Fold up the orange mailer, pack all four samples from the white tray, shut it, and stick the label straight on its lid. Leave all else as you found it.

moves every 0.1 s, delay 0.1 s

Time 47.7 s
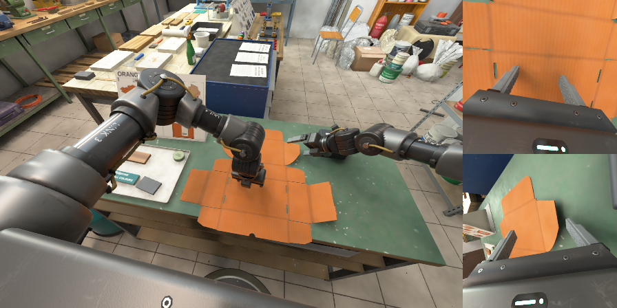C550 R570644381450568554576564490100e627567292 L516652340518594530593494465076e455558342 E512550

R505501496509502513500 L485499471516519488500
R500500499 L492499483510512492500
R497503499 L494501488507509494500
R497503499 L494501489507508495500
R496501500 L495500487506508495500
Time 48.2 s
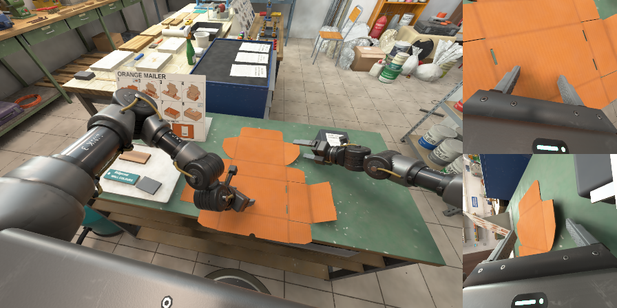C550 R572644379440549563562578497100e632578283 L510652327547578542576490435076e433571342 E512550

R497501499 L495499487506508495500
R498502499 L495499488506508494500e444548470
R498502499 L494498489508508494500e448552463
L492498489509510493500
R498502499 L491499488511511492500
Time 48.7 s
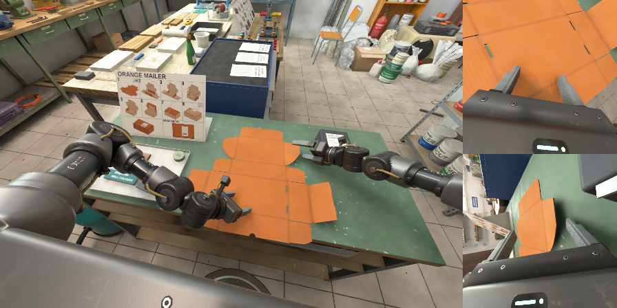C550 R572644379440549563562578498100e632578283 L508652321558569543566491425076e411590331 E512550

L491499487512512491500
L491499485512512491500
L492500486511511492500
L495504490507507495500
L498508496503503497500
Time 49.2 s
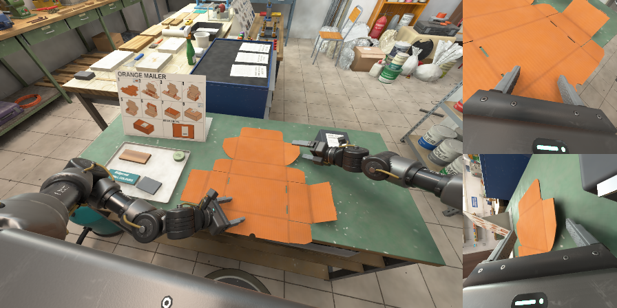C550 R571644379441549564563578498100e632578284 L504652314573554541550498413076e394606314 E512550

L500510499
R496502499 L500510500
R487502497 L500509500
R477502494 L499512500
R469502493 L499512500
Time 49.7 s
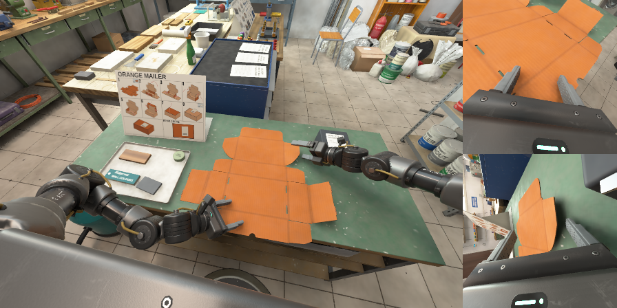C550 R570645379441549564563578498100e632578284 L503654313576550541547500412076e392608311 E512550

R469502493
R470502493
R474502494
R482502497
hold
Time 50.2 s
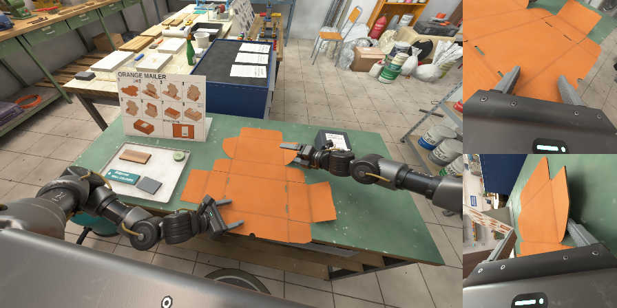C550 R557645375441550564563578497100e630580286 L503654314577549541547500412076e392608311 E512550

hold
hold
R494497503
R493492502501498501492
R494484497505493499500
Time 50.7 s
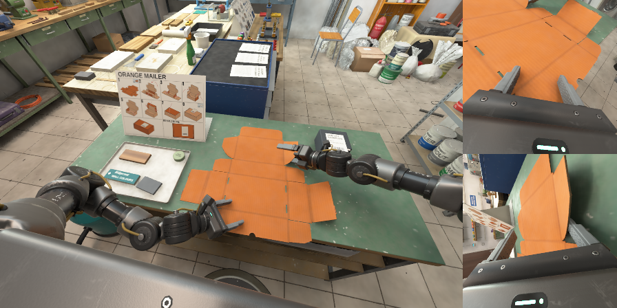C550 R555644375441550563563578498100e629580286 L503654314577548541547500412076e392608311 E512550

R499480489511488497474
R502478483516483495500e515486489
R503479478520481494478
R504480475522480492500
R503483472523480491477
